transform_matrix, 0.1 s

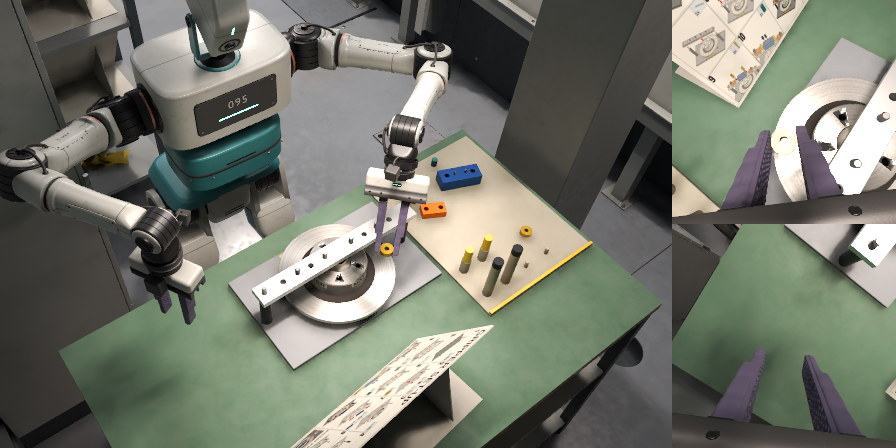R 484 -330 213, 0 0 -100, 87 50 0, 44. L 564 120 179, 35 -35 -87, -70 -71 0, 28. Base. Camera 1218 -507 1414, -49 37 -79, 56 83 3
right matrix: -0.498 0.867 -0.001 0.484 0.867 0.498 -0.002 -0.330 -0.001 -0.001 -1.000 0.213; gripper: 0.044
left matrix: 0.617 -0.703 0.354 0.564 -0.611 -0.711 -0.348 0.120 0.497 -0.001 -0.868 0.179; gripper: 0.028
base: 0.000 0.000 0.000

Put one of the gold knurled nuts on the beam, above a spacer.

right matrix: -0.498 0.867 0.000 0.484 0.867 0.498 -0.001 -0.330 -0.001 0.000 -1.000 0.213
left matrix: 0.616 -0.705 0.353 0.549 -0.611 -0.710 -0.351 0.066 0.498 0.001 -0.867 0.182; gripper: 0.000
